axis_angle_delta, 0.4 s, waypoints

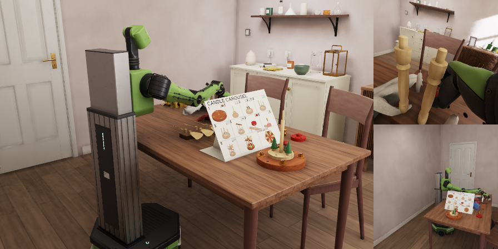R 807 3 61, 21 34 -92, 97 -15 17, 37, tips 15 21 124, 23 73 125, 7 73 125, -10 40 66. Base. Camera -1130 -1476 672, 70 65 -30, 68 -73 -2

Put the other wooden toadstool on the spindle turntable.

position: 0.0 0.0 0.0; gripper: 2.5; thumb: 0.0 0.7 0.0; index: 0.0 -0.5 0.0; middle: 0.0 -0.5 0.0; ring: 0.0 0.1 0.0
base: 0.0 0.0 0.0
